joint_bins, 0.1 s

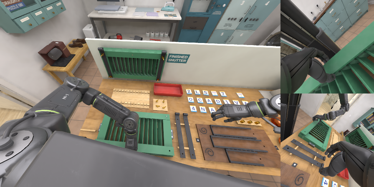R joints 102 89 -117 111 122 -64 -78, 369 -338 232, 0 0 -100, 4 100 0, 40, tips 13 13 104, 20 66 105, 5 66 105, -8 34 56, -18 33 50. L joints 63 33 -118 123 85 -60 -86, 167 85 64, 0 -3 -100, 99 14 -1, 38, tips 13 -13 104, 20 -64 105, 6 -64 105, -8 -35 47, -18 -35 43. Torso joints 829. Base. Camera 123 15 689, 56 13 -82, 22 -98 0

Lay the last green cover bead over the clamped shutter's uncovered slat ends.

128 128 128 128 128 128 128 128 128 128 128 128 128 128 128 128 128 128 128 128 128 128 128 128 128 128 128 127 128 129 74 128 128 128 128 128 128 128 128 128 128 128 128 128 128 128 128 128 128 128
